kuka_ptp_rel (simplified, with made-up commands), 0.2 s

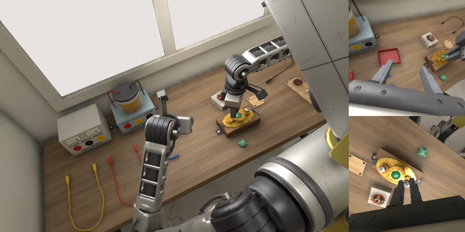R joints 88 25 -93 106 -93 87 -137, 390 -48 101, 0 0 -100, -62 79 0, 15. L joints 24 39 -14 133 -123 89 7, 425 152 173, 52 -46 -72, -66 -75 1, 66. Torso joints 385. Base. Camera 4 308 737, 61 -20 -77, -49 -86 -16

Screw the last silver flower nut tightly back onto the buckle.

R: PTP_REL {A1 -0.74, A2 -1.61, A3 -0.60, A4 -2.90, A5 -1.03, A6 -0.92, A7 -11.96}
R: GRIP(0.0)
